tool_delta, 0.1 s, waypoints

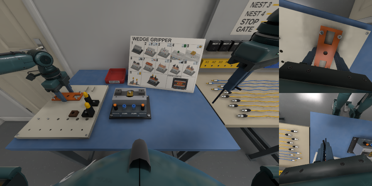R 275 176 219, -1 100 3, -93 0 -36, 4. L -401 363 371, 0 100 0, 0 0 100, 59. Base. Head 0 43. Camera 1245, 0 68 73, 100 0 0

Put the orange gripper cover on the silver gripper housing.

R500500499499500499496 L500500496500500500490 B500500500 E503498
